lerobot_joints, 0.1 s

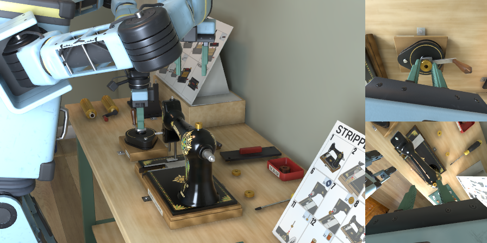R joints 124 55 -90 114 -70 102 -3, 386 -259 350, -1 0 -100, 90 -43 0, 50. L joints 117 23 -128 120 -93 55 -99, 346 105 87, 1 0 -100, 21 98 0, 27. Torso joints 502. Base. Camera -41 -1455 696, 30 89 -35, 95 -32 0
{"right_j1.pos": 123.8, "right_j2.pos": 54.8, "right_j3.pos": -89.5, "right_j4.pos": 114.0, "right_j5.pos": -70.1, "right_j6.pos": 101.9, "right_j7.pos": -3.5, "right_grip.pos": 46, "left_j1.pos": 117.0, "left_j2.pos": 22.6, "left_j3.pos": -128.2, "left_j4.pos": 119.7, "left_j5.pos": -93.2, "left_j6.pos": 55.2, "left_j7.pos": -99.1, "left_grip.pos": 24, "t1.pos": 501.8, "forward.pos": 0.0, "left.pos": 0.0, "turn_left.pos": 0.0}

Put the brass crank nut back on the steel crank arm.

{"right_j1.pos": 123.8, "right_j2.pos": 54.9, "right_j3.pos": -89.5, "right_j4.pos": 114.0, "right_j5.pos": -70.1, "right_j6.pos": 101.9, "right_j7.pos": -3.5, "right_grip.pos": 46, "left_j1.pos": 117.1, "left_j2.pos": 22.1, "left_j3.pos": -128.7, "left_j4.pos": 119.4, "left_j5.pos": -92.9, "left_j6.pos": 55.0, "left_j7.pos": -125.9, "left_grip.pos": 0, "t1.pos": 501.7, "forward.pos": 0.0, "left.pos": -0.1, "turn_left.pos": 0.0}
